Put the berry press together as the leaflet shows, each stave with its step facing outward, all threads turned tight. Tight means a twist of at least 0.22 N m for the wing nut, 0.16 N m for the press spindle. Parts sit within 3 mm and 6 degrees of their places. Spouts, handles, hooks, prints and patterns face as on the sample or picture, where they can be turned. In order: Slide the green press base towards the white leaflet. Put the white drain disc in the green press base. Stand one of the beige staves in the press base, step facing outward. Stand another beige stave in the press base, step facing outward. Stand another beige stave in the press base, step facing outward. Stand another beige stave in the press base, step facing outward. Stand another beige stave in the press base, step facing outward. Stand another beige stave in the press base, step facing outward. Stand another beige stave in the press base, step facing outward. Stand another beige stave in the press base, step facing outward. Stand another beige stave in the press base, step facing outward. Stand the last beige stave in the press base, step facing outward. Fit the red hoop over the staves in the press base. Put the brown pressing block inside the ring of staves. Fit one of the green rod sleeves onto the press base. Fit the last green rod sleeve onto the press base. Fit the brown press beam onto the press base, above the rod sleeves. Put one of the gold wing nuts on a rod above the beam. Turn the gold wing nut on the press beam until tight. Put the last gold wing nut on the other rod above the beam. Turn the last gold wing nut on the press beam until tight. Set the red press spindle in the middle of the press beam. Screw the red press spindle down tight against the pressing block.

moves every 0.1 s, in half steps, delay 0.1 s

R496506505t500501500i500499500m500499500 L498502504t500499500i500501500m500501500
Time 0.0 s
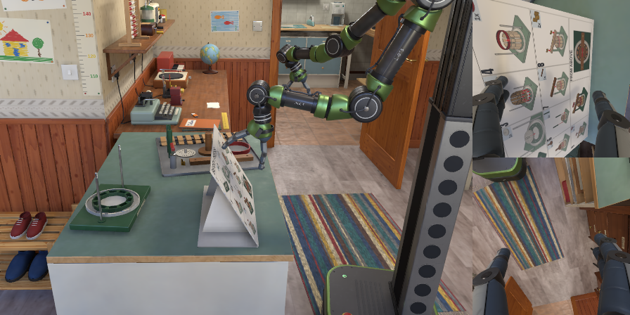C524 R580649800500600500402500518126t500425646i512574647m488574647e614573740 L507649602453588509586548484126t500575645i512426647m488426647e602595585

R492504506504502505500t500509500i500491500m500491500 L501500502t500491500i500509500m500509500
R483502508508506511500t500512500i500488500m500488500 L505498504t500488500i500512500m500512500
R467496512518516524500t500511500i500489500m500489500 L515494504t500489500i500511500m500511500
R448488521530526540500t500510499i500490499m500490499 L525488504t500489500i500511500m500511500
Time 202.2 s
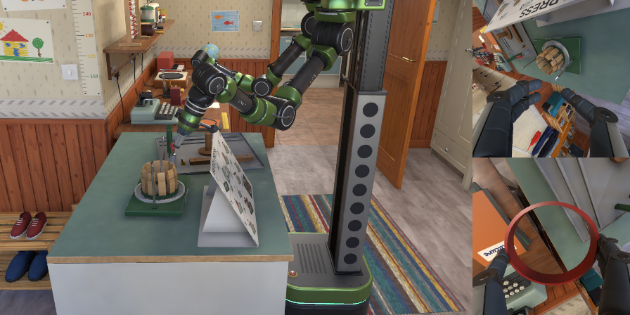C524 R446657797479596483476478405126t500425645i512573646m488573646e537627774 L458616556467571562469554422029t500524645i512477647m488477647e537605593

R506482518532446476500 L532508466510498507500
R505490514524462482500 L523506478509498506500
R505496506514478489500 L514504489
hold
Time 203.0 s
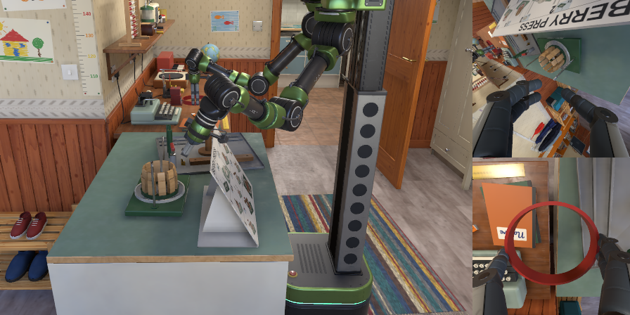C524 R447653801500600501512501401126t500425645i512573646m488573646e533624771 L464617549463564568468559426029t500524645i512477647m488477647e542604588

R504496502 L504494502
R504484502e483470498 L504482502e488466497
R504466502e483452498 L502464503e488448497
R504446502e483436498 L504446505e485432496
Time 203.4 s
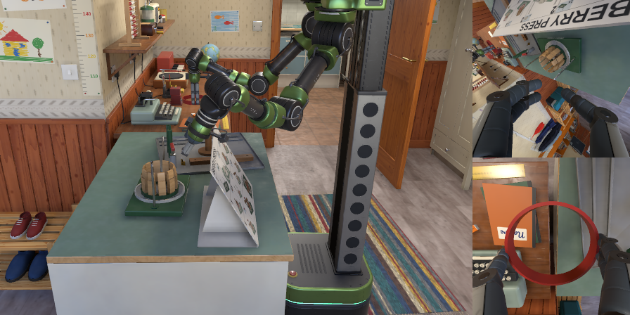C524 R447651801500600501512501401126t500425645i512573646m488573646e533622771 L464615549463564568468559426029t500524645i512477647m488477647e542602588

R504436502e480428497 L505434504e485424496
R504438502e480428497 L505434504e485424496
R502442503e480428497 L504440502e486426495
R504446502e482430496 L502446503e486428498
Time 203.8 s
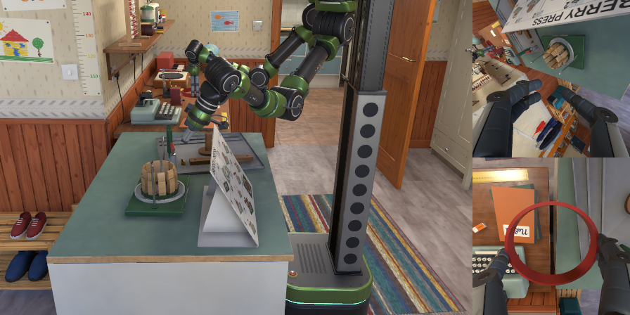C524 R447640801500600501512501401126t500425645i512573646m488573646e532613771 L464605549463564567468559426029t500524645i512477647m488477647e542593588

R504456502e485432496 L502454503e487432500
R504470502e485444496 L502470503e487444500
hold
hold
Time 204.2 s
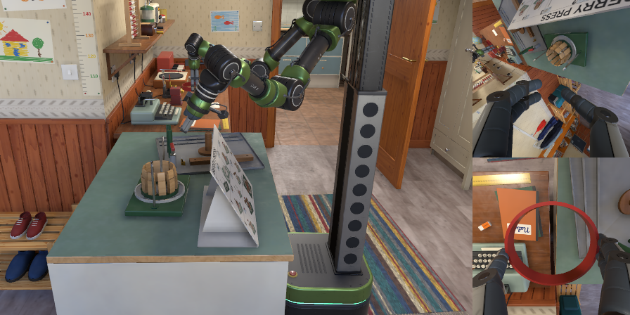C524 R447634801500600501512501401126t500425645i512573646m488573646e533606771 L464599549463564567468559426029t500524645i512477647m488477647e542586588

hold
hold
Rt500533507i500468506 B500502502
B499510510
B498522522
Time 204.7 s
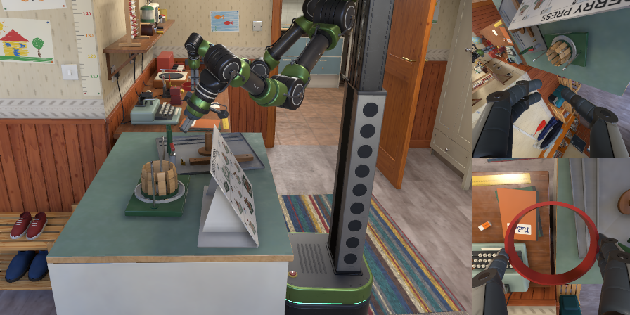C524 R446635800500600500512500401126t500425645i512573646m488573646e532606769 L464599548463564567468559426029t500524645i512477647m488477647e544586586

B497536534
B497547543
B496553549
B495555552
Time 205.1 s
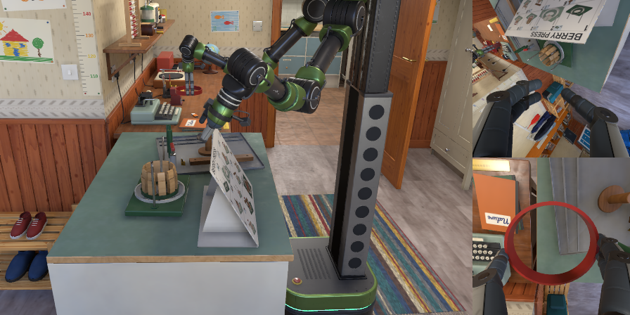C524 R439634766500600500523500403126t500425645i512573646m488573646e526605741 L484599517456564563476559423029t500524645i512477647m488477647e559585561

L503494510 B495553551
B496547546
B496537537
B497526526
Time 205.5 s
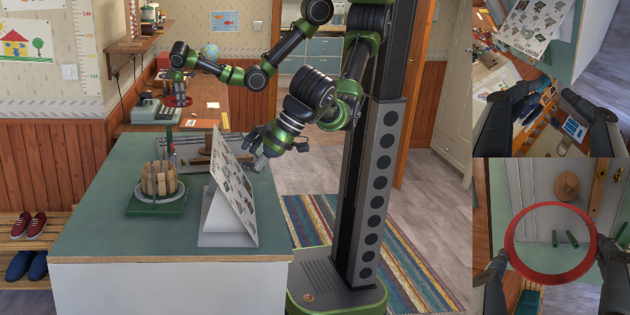C524 R434634718500600501536501407126t500425645i512573646m488573646e524605710 L514600479447564556487560421029t500524645i512477647m488477647e581586536

B499513514
B502507509
B506513515
B511527527
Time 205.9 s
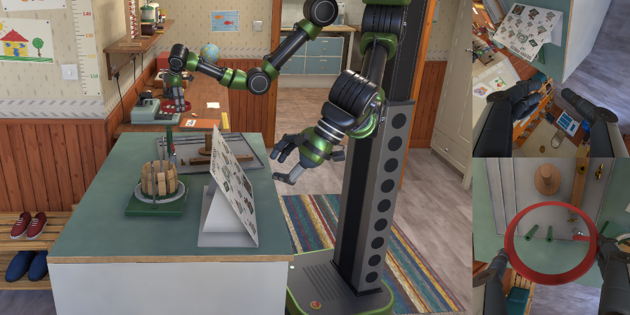C524 R434634706500600501540501408126t500425645i512573646m488573646e523605703 L523599470445564554491559420029t500524645i512477647m488477647e586586531

B515540539
B517549548
B519554551
B519553551
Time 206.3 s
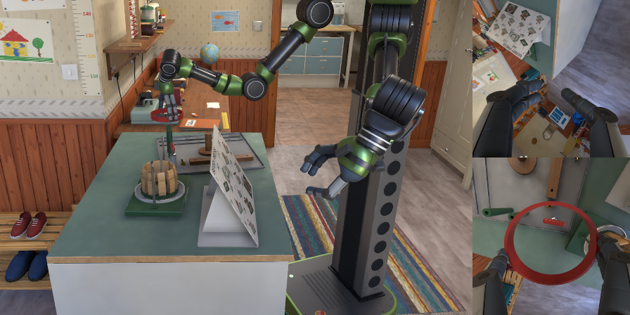C524 R428635671500600500550500413126t500425645i512573646m488573646e519605677 L543599446440564548499559419029t500524645i512477647m488477647e600585512

B516547548
L495486524497500500500 B512538541
R498504521 B509527529
B504513516
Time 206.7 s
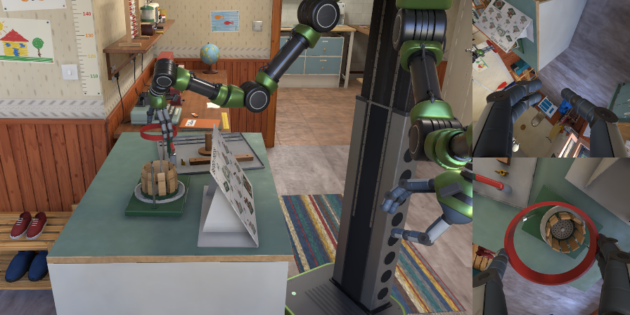C524 R429634621500600501561501421126t500425645i512573646m488573646e517605642 L573600414434564539510560420029t500524645i512477647m488477647e619586490

L500496510
hold
hold
hold
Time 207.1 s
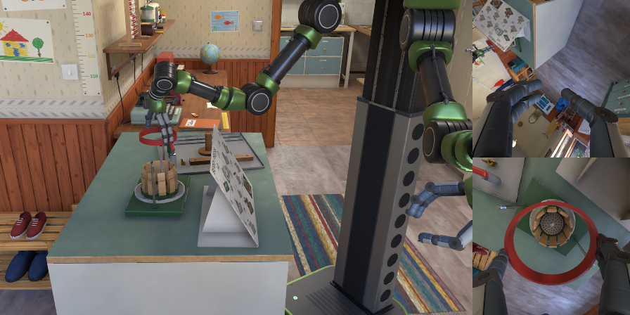C524 R429635615500600500563501423126t500425645i512573646m488573646e517605636 L580598412433564537513559420029t500524645i512477647m488477647e624586487

hold
hold
hold
Rt500533507i500467506m500474506
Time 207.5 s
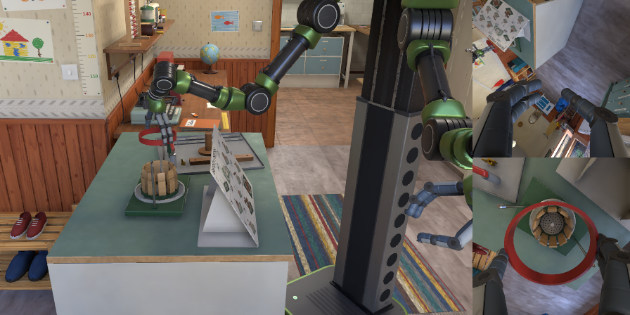C524 R429634614500600501563501423126t500425645i512573646m488573646e517605635 L580599411433564537513559420029t500524645i512477647m488477647e624586487

hold
hold
hold
hold
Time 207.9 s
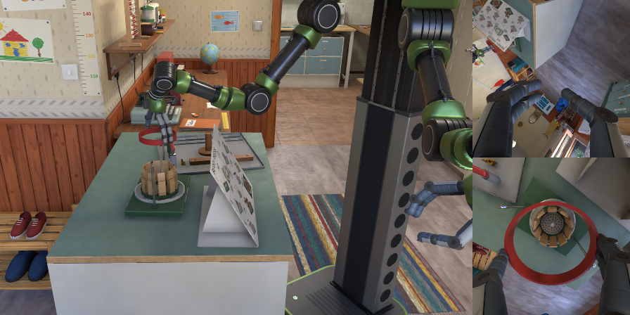C524 R429635614500600501563501423126t500425645i512573646m488573646e517605635 L580599411433564537513559420029t500524645i512477647m488477647e624586487

R504502502 L502500503
R502512503 L502500506
R501528502
R498558501
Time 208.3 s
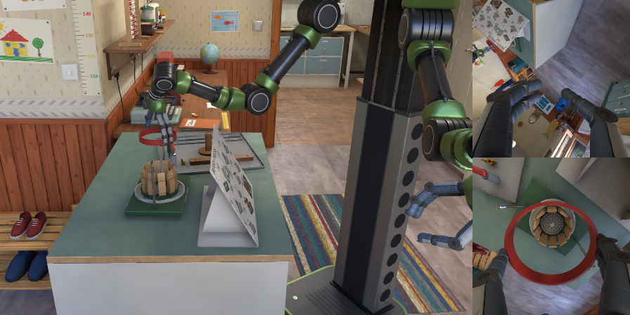C524 R430635614500600501563501423126t500425645i512573646m488573646e518605635 L580599411433564537513559420029t500524645i512477647m488477647e624586487

R499584498500498500500
R499602498
R499604496498496501500
R499586498
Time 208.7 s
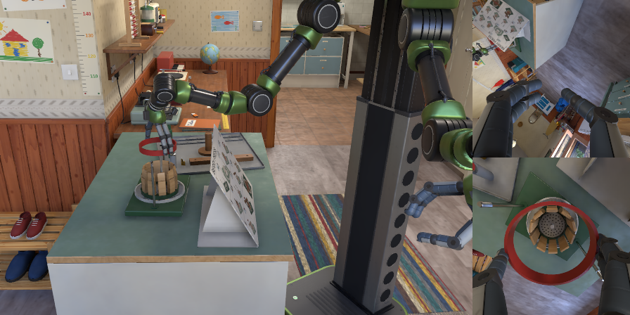C524 R429649613500600501564501423126t500425645i512573646m488573646e520607636 L580599411433564537513559420029t500524645i512477647m488477647e624586487

R500562500
R502536503
R502518503
hold
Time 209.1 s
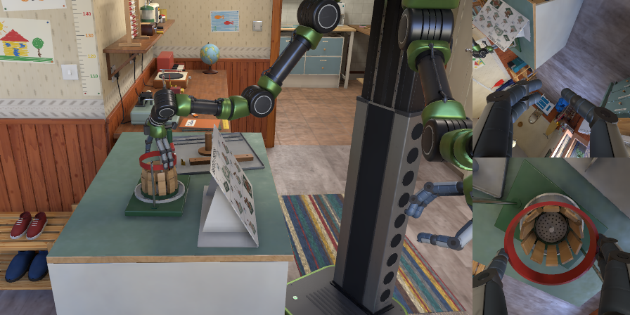C524 R429659613500600500565500424126t500425645i512573646m488573646e521608636 L580599411433564537513559420029t500524645i512477647m488477647e624586487

hold
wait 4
L500498507
hold
hold
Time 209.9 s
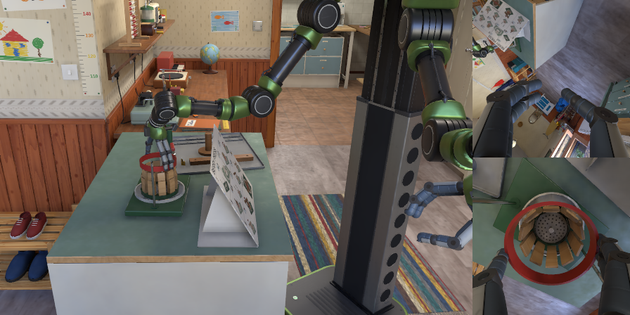C524 R429659613499600500565501424126t500425645i512573646m488573646e521608636 L580599411433564537513559420029t500524645i512477647m488477647e624586487

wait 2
R502502503
R502506503
R502510503502500499500
R502512503
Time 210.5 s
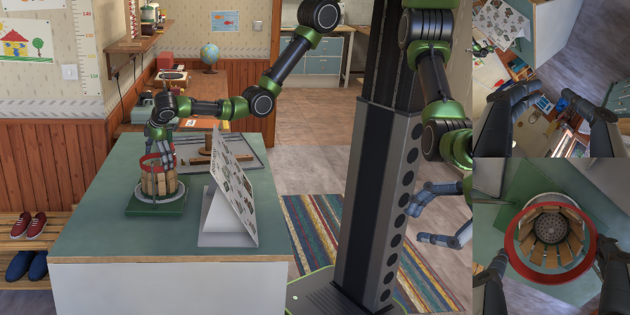C524 R429659613499600500565501424126t500425645i512573646m488573646e521608636 L580599412433564537513559420029t500524645i512477647m488477647e624586487

R502512503
R501514504
R501514504
R501514504
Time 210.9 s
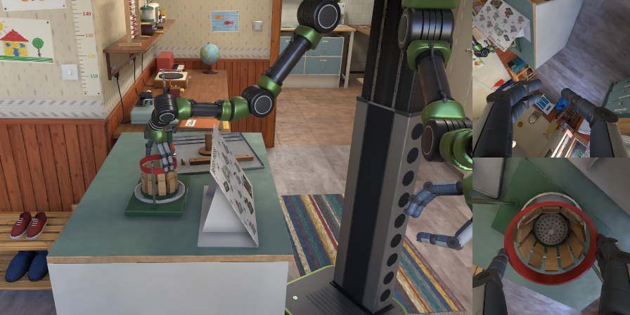C524 R429662613500600501565501424126t500425645i512573646m488573646e521608636 L580599412433564537513559420029t500524645i512477647m488477647e624586487

R502514503
R502514503
R502514503
R502514503
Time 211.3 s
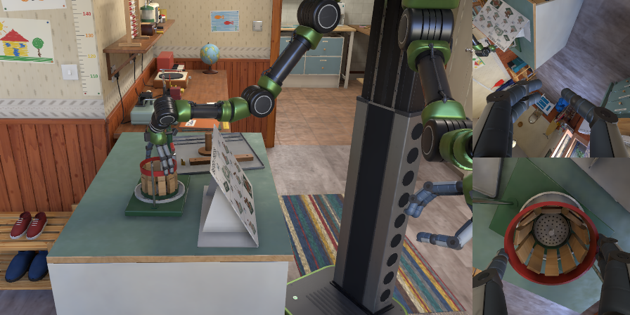C524 R429664613500600501565501424126t500425645i512573646m488573646e521608636 L580599412433564537513559420029t500524645i512477647m488477647e624586487

R502514503t500532507i500466506
R502514503
R502514503
R501514504
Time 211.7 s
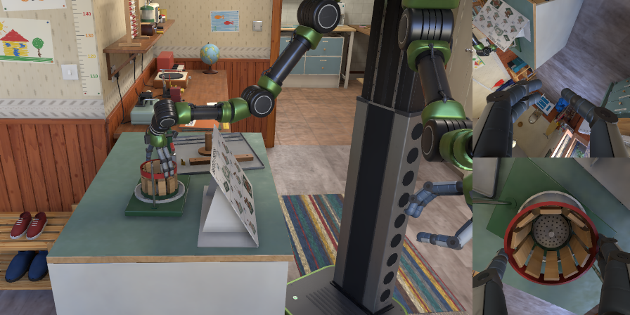C524 R429667613500600501565501424126t500425645i512573646m488573646e520608636 L580599412433564537513559420029t500524645i512477647m488477647e624586487

R501514504
R501514504
R502512503
R502508503
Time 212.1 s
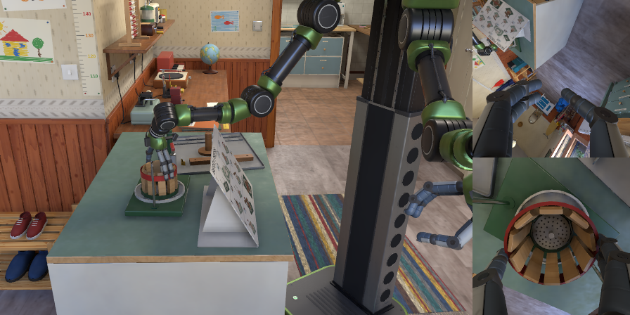C524 R429669613500600501565501424126t500425645i512573646m488573646e520608636 L580599412433564537513559420029t500524645i512477647m488477647e624586487

R502504503
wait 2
Rt500516505i500483505m500488504
Rt500501500i500500501m500500501
Rt500499500i500501500m500501500
R502498503t500498499i500502499m500502499
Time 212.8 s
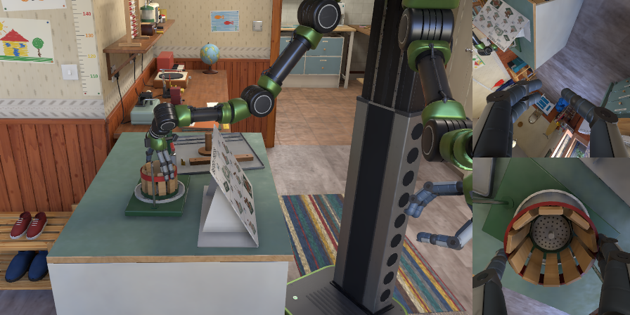C524 R429669613500600501565500424126t500423644i512575646m488575646e520607636 L580599412433564537513559420029t500524645i512477647m488477647e624586487

R502484503t500497499i500502499m500502499
R502468503t500494496i500507496m500507496
R502454503t500493496i500507496m500507496
R504452505t500496498
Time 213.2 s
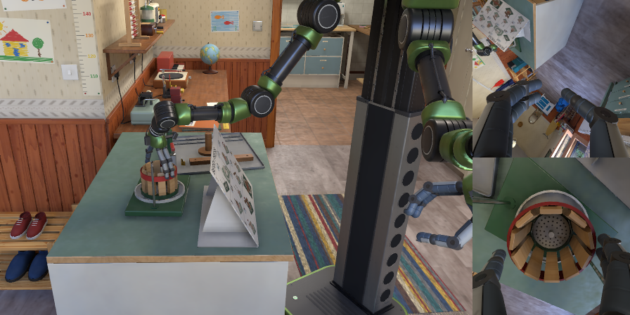C524 R429665613500600501565501424126t500417641i512580643m488580643e521608636 L580599412433564537513559420029t500524645i512477647m488477647e624586487

R502464503
hold
hold
hold
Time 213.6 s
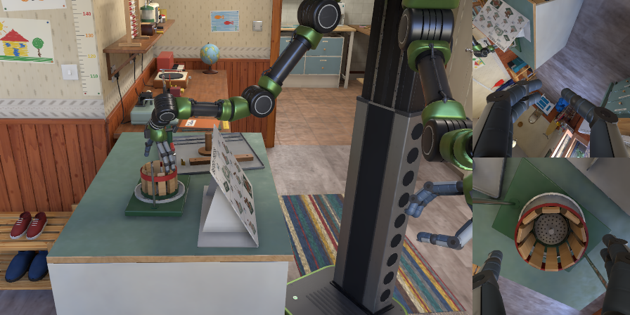C524 R429661613500600501565501424126t500416640i512583641m488583642e521608636 L580599412433564537513559420029t500524645i512477647m488477647e624586487

hold
hold
R507490510t500511505i500491505m500491505
R516480518t500514505i500488505m500488505
R533464538498502501500t500513504i500488504m500488504
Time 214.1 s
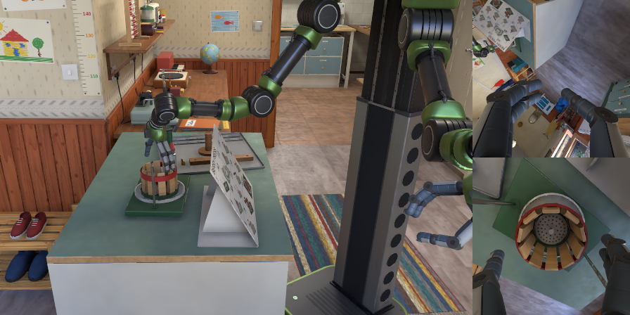C524 R430659613500600501565501424126t500424644i512577645m488576645e521608636 L580599411433564537513559420029t500524645i512477647m488477647e624586487

R550452560500504500500t500510502i500490502m500490502
R566450585500506500500t500513501i500487501m500487501
R574456605500506500500t500512500i500487500m500488500
R574468619500506500500t500511500i500488500m500489500
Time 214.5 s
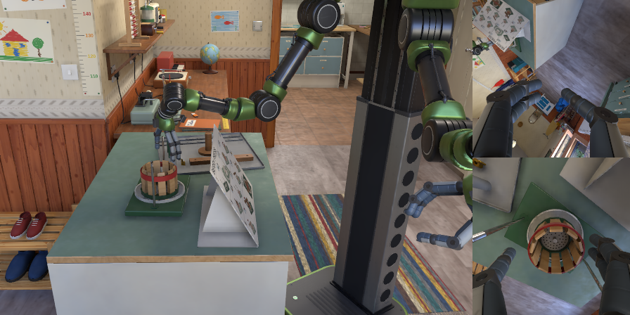C524 R437652622499600501563501423109t500437646i512563647m488563647e527613641 L580599412433564537513559420029t500524645i512477647m488477647e624586487

R573478628499506498500t500510500i500489500m500489500
R567488632499506498500t500511500i500488500m500489500
R567496635500506497500t500511500i500488500m500489500
R562502636502506499500t500510500i500488500m500489500
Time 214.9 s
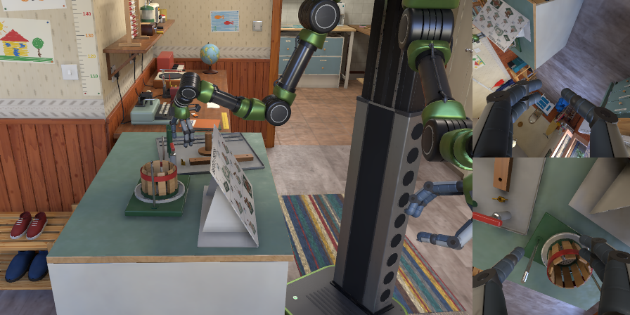C524 R448648643499600500561500420082t500450646i512549647m488550647e538620650 L580599412433564537513559420029t500524645i512477647m488477647e624586487

R561508637502506499500t500511500i500488500m500488500
R556512638500506500500t500506500i500495500m500494500
R555514639500506500500t500508499i500494500m500494500
R551518642500506500500t500503500i500497500m500497500
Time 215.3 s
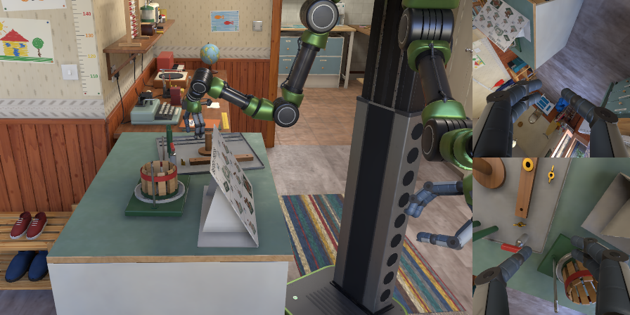C524 R458649665500600500558500418060t500461646i512538647m488539647e549624657 L580599412433564537513559420029t500524645i512477647m488477647e624586487

R549520641500506500500t500507498i500495499m500495499
R546524641500506500500t500517496i500487498m500486498
R543526640502508499500t500504500i500497500m500497500
R541530642t500495502i500502501m500501501
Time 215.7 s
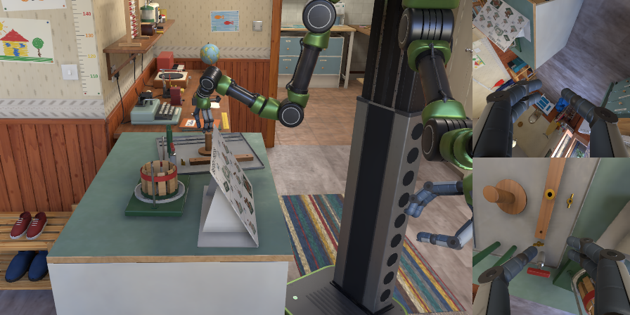C524 R466652687499600500555500417039t500473643i512529646m488530646e556626662 L580599412433564537513559420029t500524645i512477647m488477647e624586487

R536534641502506499500t500491502m500505501
R525538639500506500500
R511542632500506500500t500498500
R492548609500506500500
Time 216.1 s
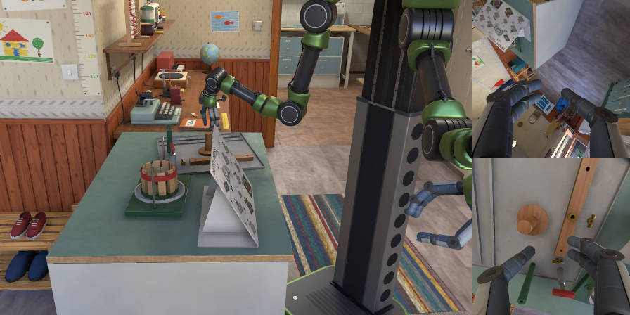C524 R471657710500600500552500415050t500466646i512533647m488533647e557626666 L580599412433564537513559420029t500524645i512477647m488477647e624586487

R478552581
R476546548501504502500
R482534523
R492522509
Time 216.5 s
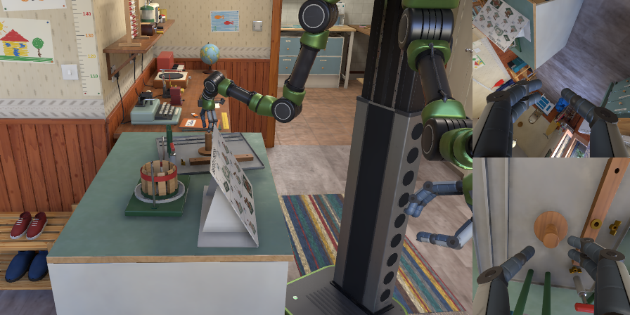C524 R467666723500600499550499413051t500465646i512533647m488534647e552625671 L580599412433564537513559420029t500524645i512477647m488477647e624586487

hold
R500506503
hold
hold
hold
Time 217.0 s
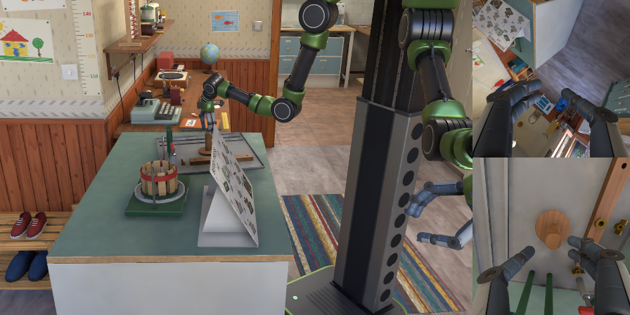C524 R467667723499600500549500413051t500465646i512533647m488534647e552625671 L580599412433564537513559420029t500524645i512477647m488477647e624586487

hold
R502506503t500505500i500495500m500495500
R504512502
R508520501t500505500i500495500m500495500
R508528501500500497500t500505500i500494500m500495500
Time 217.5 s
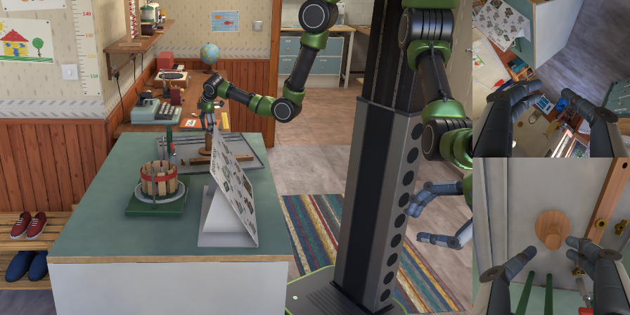C524 R467668723499600500549500413042t500470646i512529647m488529647e553625670 L580599412433564537513559420029t500524645i512477647m488477647e624586487

R507536502t500505500i500494500m500495500
R504538502t500505500i500494500m500495500
R502534503t500505500i500494500m500495500
R501526502t500505500i500494500m500495500
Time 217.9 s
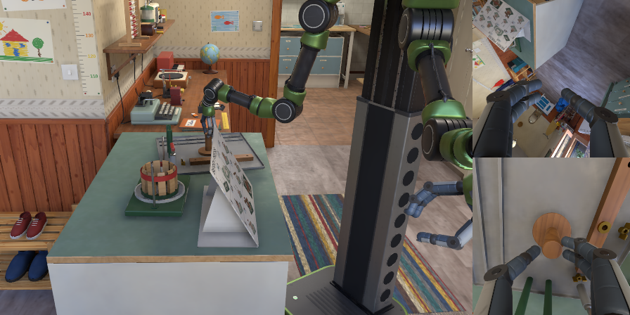C524 R468673723501600500549500413032t500475646i512523647m488524647e553625670 L580599412433564537513559420029t500524645i512477647m488477647e624586487

Rt500505500i500494500m500495500
Rt500501500i500500499m500495500
Rm500498500
Rt500506498i500495498m500497499
Rt500511497i500491498m500494498
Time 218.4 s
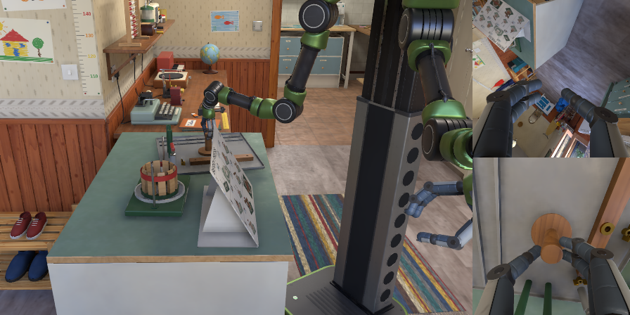C524 R468675722501600500549500413026t500477646i512521646m488520647e554625670 L580599412433564537513559420029t500524645i512477647m488477647e624586487

Rt500510497
hold
Rm500494498
R500496503
R501488504
R505470504
R513454500500498500500
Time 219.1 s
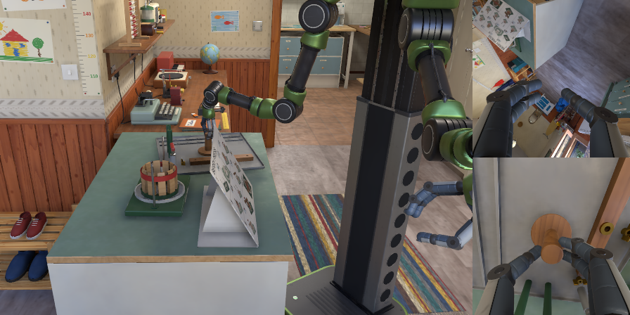C524 R468674723501600500549500413024t500479646i512520647m488520647e554625670 L580599412433564537513559420029t500524645i512477647m488477647e624586487

R522438483
R530430463500496500500t500510497i500491498m500493498
R521430432500496500500t500511496i500491497m500492497
R509436406500494500500t500513496i500490497m500491497
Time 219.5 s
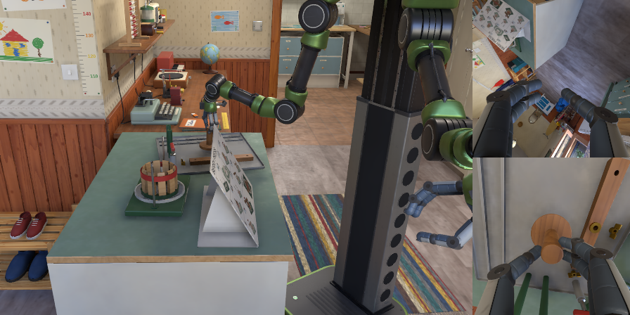C524 R471665720500600501550500414024t500479646i512520647m488520647e556626669 L580599412433564537513559420029t500524645i512477647m488477647e624586487

R490444387498494501500
R480452380497494500500t500512496
R470458377497494500500
R465462376499494498500
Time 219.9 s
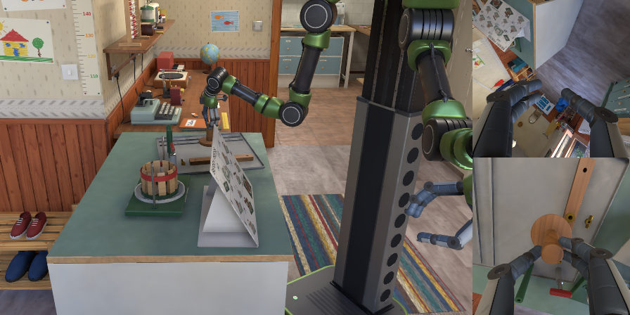C524 R470654700500600501553501416023t500479645i512520647m488520647e558627664 L580599411433564537513559420029t500524645i512477647m488477647e624586487

R462466376499494498500
R459468376
R458470374497494500500
R454472375498494501500
